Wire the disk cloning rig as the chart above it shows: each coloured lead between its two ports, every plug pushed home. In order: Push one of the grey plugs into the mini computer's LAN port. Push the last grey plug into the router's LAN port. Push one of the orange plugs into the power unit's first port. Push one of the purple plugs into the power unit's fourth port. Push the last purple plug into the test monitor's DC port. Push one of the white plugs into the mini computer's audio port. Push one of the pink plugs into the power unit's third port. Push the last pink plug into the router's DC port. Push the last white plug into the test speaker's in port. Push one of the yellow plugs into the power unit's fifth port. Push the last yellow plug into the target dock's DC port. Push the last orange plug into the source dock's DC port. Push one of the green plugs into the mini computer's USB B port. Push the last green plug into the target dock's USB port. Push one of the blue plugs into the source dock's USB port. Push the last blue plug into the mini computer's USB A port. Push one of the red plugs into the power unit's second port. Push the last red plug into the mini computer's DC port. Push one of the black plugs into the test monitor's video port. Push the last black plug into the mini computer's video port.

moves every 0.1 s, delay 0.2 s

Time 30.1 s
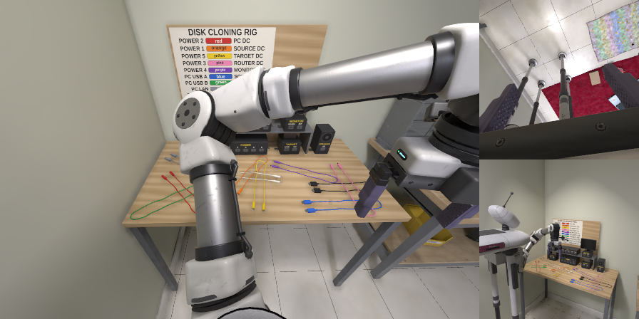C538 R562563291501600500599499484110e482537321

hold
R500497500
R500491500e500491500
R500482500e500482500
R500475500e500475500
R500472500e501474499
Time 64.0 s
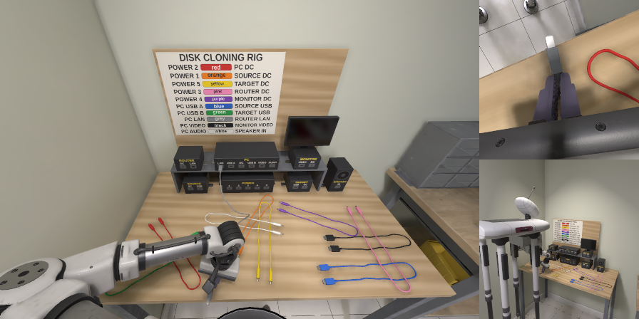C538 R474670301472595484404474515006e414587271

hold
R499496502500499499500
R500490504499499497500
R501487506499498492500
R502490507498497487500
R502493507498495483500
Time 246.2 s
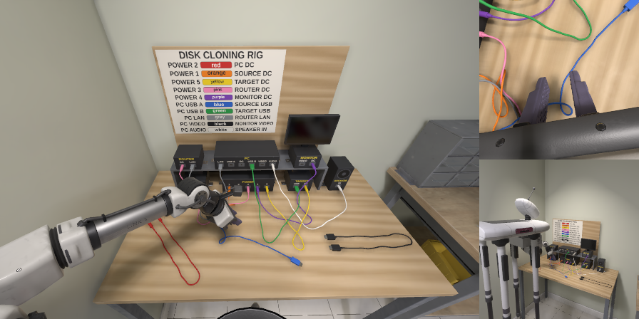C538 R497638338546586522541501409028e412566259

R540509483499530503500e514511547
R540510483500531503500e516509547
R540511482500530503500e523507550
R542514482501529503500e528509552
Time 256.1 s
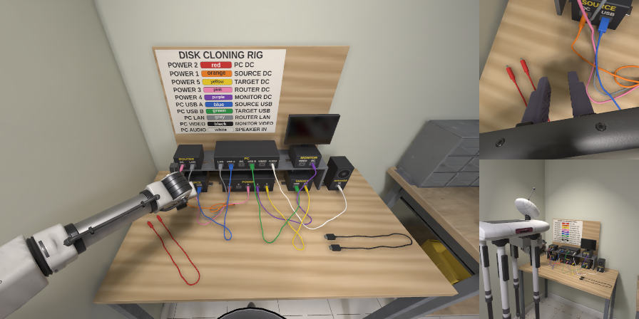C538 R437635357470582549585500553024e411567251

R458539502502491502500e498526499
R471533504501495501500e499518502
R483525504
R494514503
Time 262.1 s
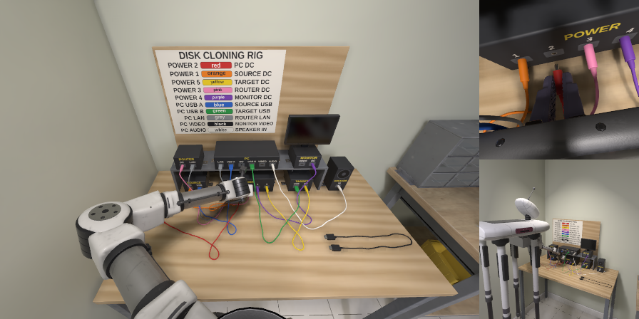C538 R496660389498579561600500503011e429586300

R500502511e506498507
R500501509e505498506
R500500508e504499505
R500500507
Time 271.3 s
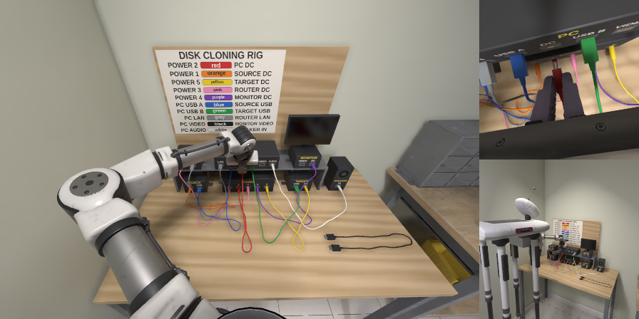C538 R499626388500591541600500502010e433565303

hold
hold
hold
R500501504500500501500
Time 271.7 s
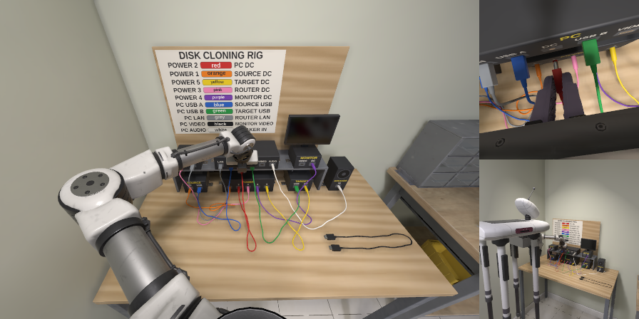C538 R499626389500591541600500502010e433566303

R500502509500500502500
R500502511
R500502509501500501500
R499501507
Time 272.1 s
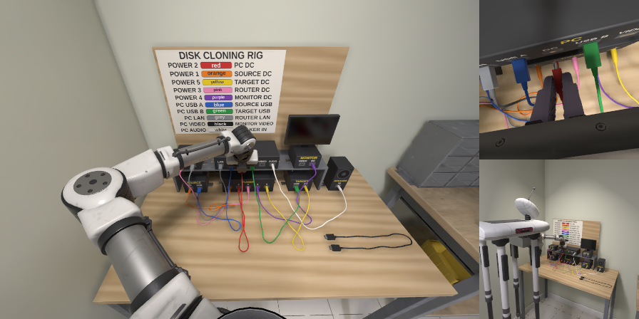C538 R499626390498591541600501502010e434566304

R500500507
R500500508
R500500509
R500500510
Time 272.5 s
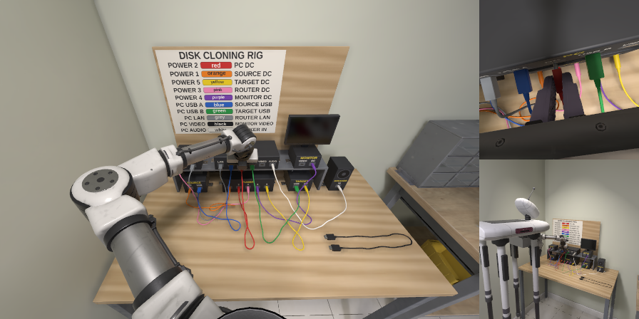C538 R499626393498591542600502502010e435566306

R500500512
hold
R500500508
hold
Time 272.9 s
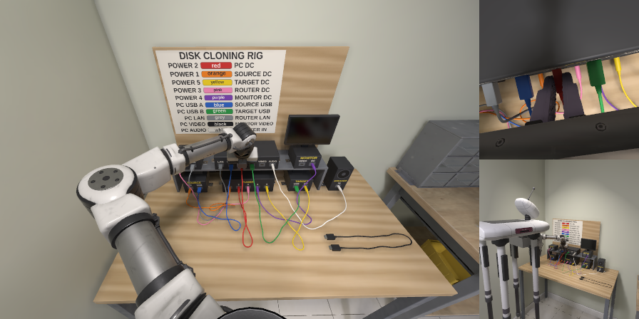C538 R499626395497591540600502502010e437567307

hold
hold
R500500504e499496498
R500500500502500500513
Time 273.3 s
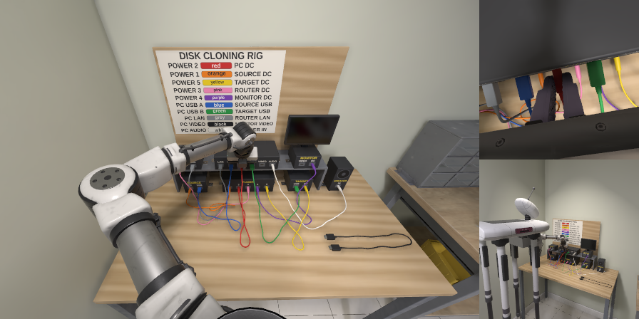C538 R499626395497592540600502502010e437567308

R500500499502500500500
hold
hold
hold
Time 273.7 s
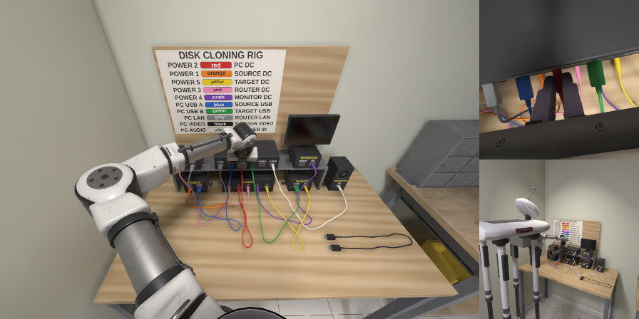C538 R499626395497591541600502502010e436566306

hold
R500499499
R500493493
R501486485
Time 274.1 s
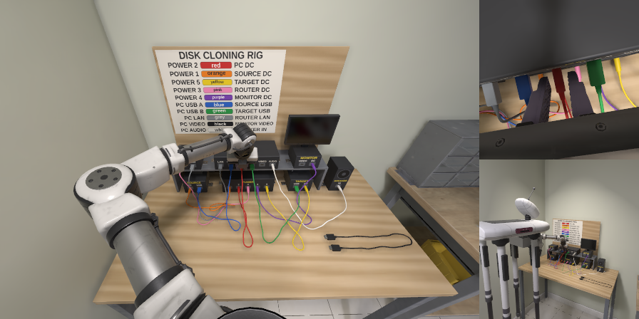C538 R499626395497591542600502502023e436566306

R505484471
R512486459500499500516e492484485
R523490452499494500500
R534494450499489500500
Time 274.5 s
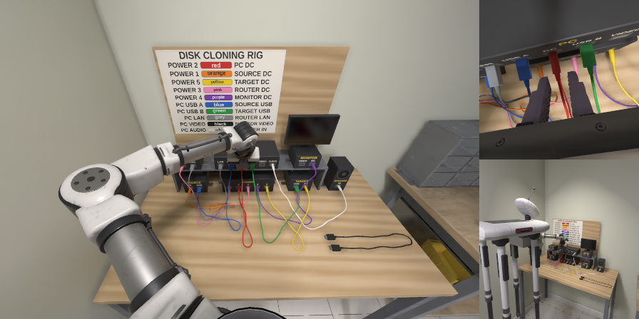C538 R500622389497591542600502502023e434563303

R543500454499484500500
R546504460499480500500e533487528
R549507466499477500500e544487535
R550510469499476500500e551492538
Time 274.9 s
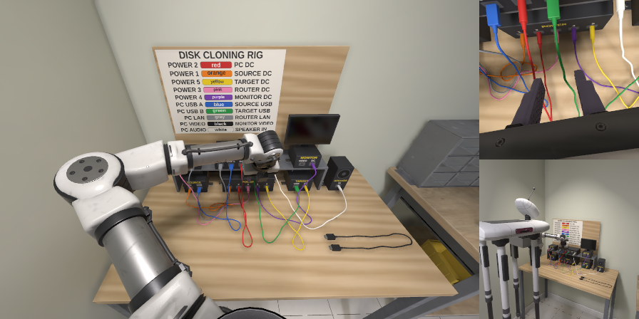C538 R514619368491591541598502519039e436557303

R551513472499476500500e556498538
R551514475500476500500e560503536
R551516477500476500500e561507532
R551517479500476499500e564512528
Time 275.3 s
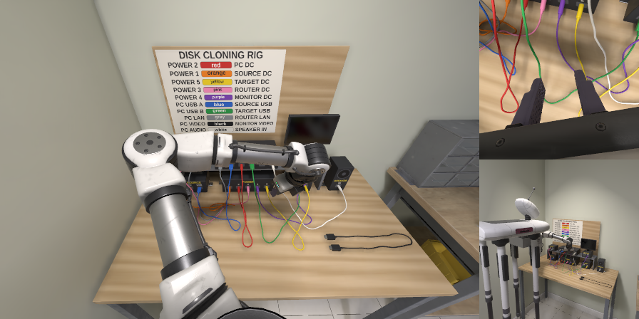C538 R534623356478591536587502550039e455554318

R552519481499476499500e564516523
R552520482499476500500e564518518
R551523483500476500500e563521513
R550525485500476500500e560524509
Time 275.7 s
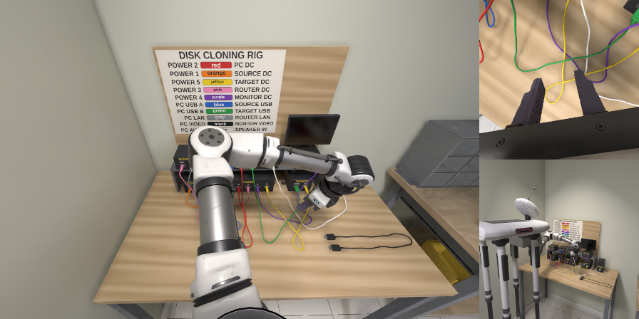C538 R554630348468591527566501575039e481558329

R550529486500478500500e557528505
R549532487500480500500e556528500
R545538489500485499500e550530497
R537540492500489499500e540530495
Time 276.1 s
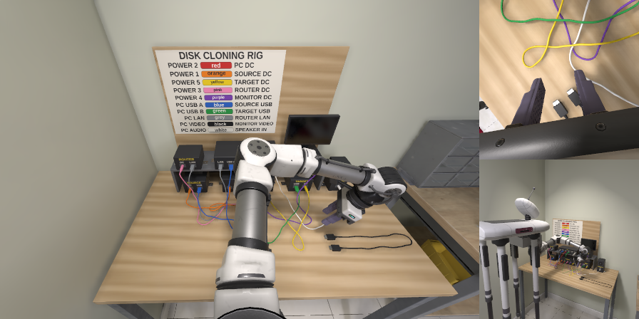C538 R574641342460590516539501592039e506568333

R523536496e525524496
R510528499e513517498
R502514501501500499500e504507499
R500506501
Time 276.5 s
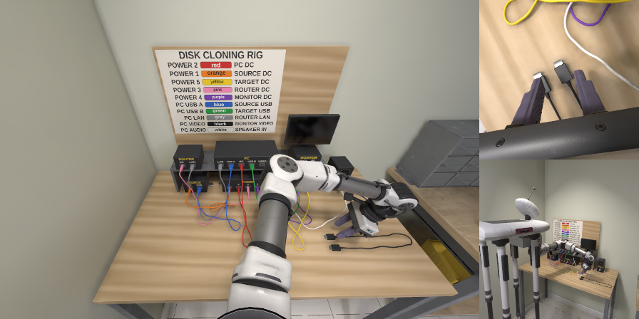C538 R587656339459590510526501597039e523579332

hold
hold
hold
R502498501
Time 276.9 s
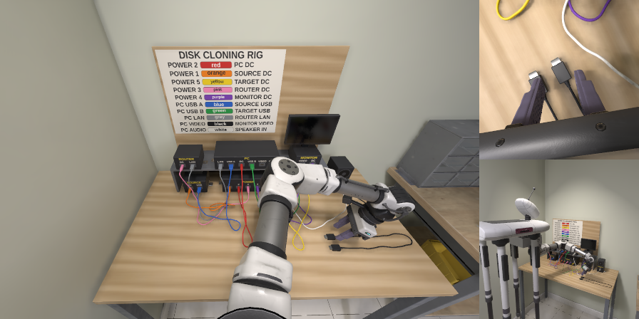C538 R587658339459591511526500597039e524581331

R504498501499499500500
R503498501
hold
hold
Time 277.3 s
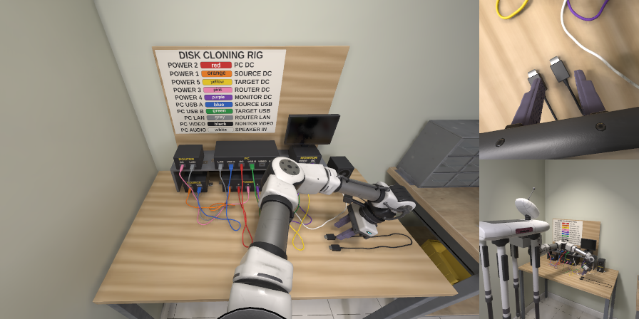C538 R588658339459591510525500597039e524581331

R500500500501500500500
hold
hold
R496508501
R492515502
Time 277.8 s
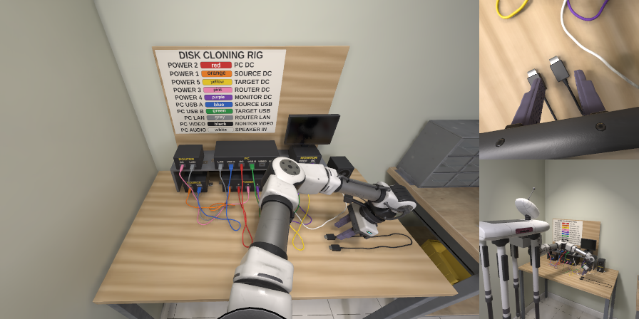C538 R588657339459591511525500597039e524581331

R492522502
R495522501
R498520501e503507499
R499515501e502505500
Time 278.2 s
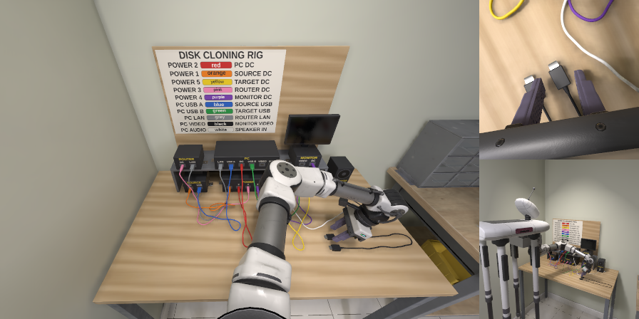C538 R586664340459591511525500597039e523583332

R500507500
hold
R500502500499500500460
hold
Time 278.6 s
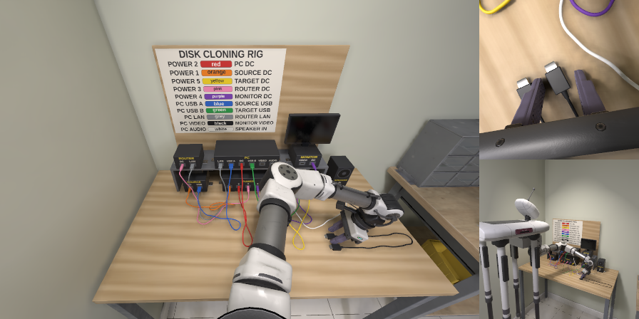C538 R586667340459591511525499597040e524585332

hold
hold
hold
hold
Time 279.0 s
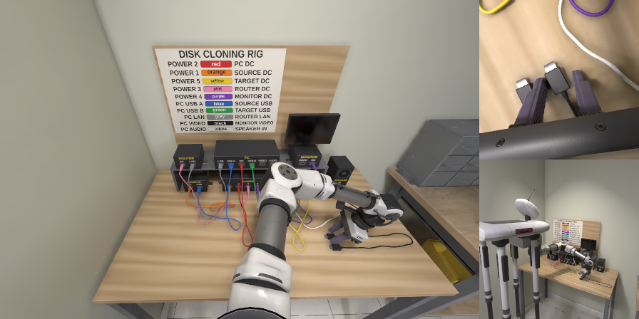C538 R586667341459591511525500597028e524585331

hold
hold
R500493498
R499483499
R498469502500503500500
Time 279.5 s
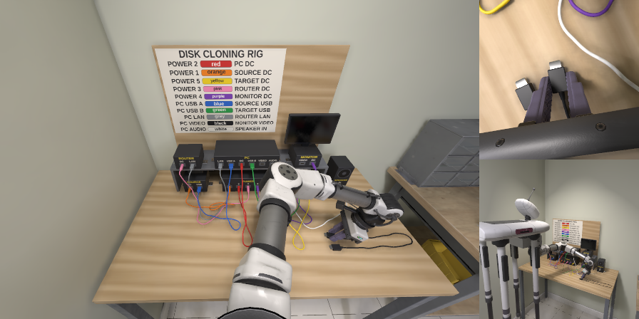C538 R586667341459591511525500597020e524585331

R496459504500507500500e491473502
R493454506500515500500
R491454509500522500500
R487458513501527500500
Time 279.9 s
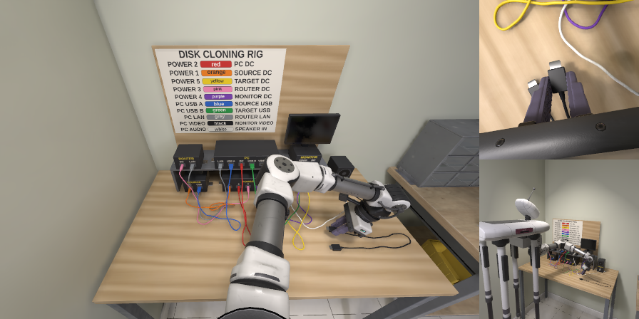C538 R585655341460591513531500595020e521580332

R486460517501529500500e471469500
R483464521501530500500e467471499
R483467524500530500500e464475498
R482471528500529500500e462480497
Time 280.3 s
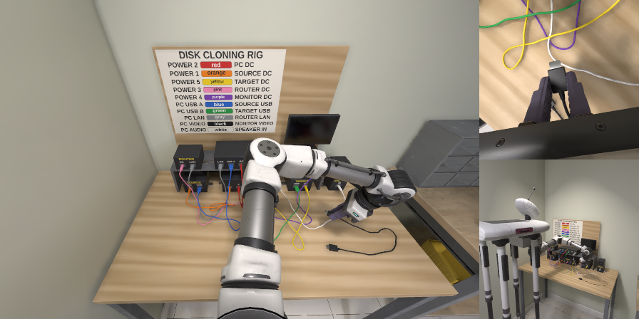C538 R580638347468591527564500577020e511567333

R482475531500529500500e461482495
R482480535501529500500e460489495
R483484538501529500500e461493494
R485489542500529500500e465499495
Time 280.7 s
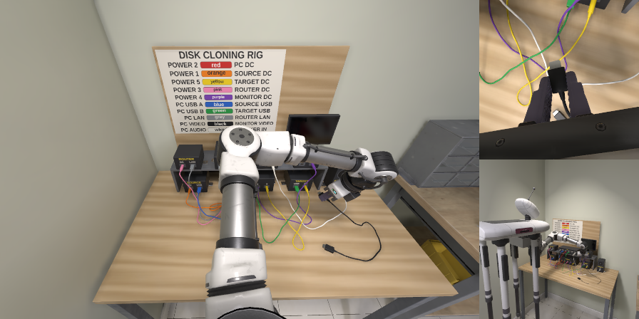C538 R573627358481591537589500545020e496559332

R487493546500527500500e471504496
R490498548500519499500e482509499
R493503547501511499500e495511502
R497506538501505500500e502510503
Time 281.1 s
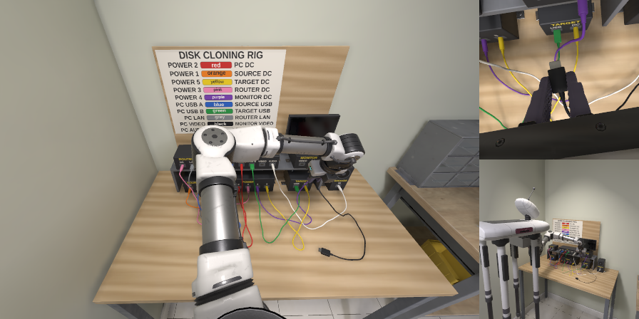C538 R567623375496591541600501509020e483558330

R499506527e505508503
R500504514e504505502
hold
hold
